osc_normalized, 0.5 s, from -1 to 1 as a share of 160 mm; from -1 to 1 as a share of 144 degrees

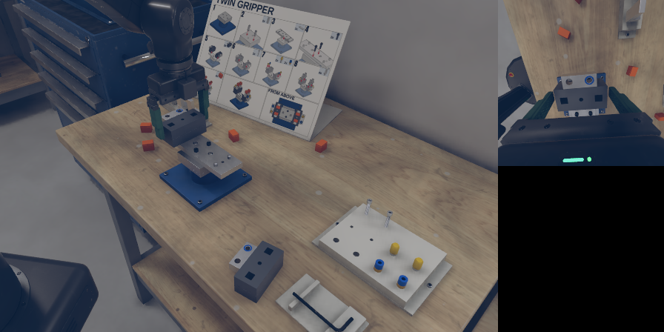R 529 -172 921, -1 0 -100, 79 -61 -1, 106. Base. Camera -166 -437 1386, 77 13 -63, 16 -99 -1

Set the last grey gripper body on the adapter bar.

[-0.287, -0.212, 0.283, 0.000, -0.001, 0.014, -0.93, 0.000, 0.000, 0.000]
